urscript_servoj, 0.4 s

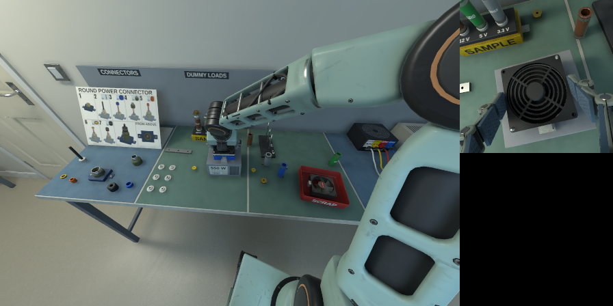R joints -2 22 57 117 -64 39 -100, 428 372 137, 50 20 -84, 36 -93 -1, 92. Torso joints 303. Camera -6 166 590, 64 27 -72, 38 -92 0
servoj([-0.0423, 0.3783, 0.9966, 2.0340, -1.1242, 0.6734, -1.7385])
rq_move(86)
set_torso([0.303])

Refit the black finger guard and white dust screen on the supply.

servoj([-0.0584, 0.3893, 0.9782, 2.0422, -1.1534, 0.6648, -1.7092])
rq_move(104)
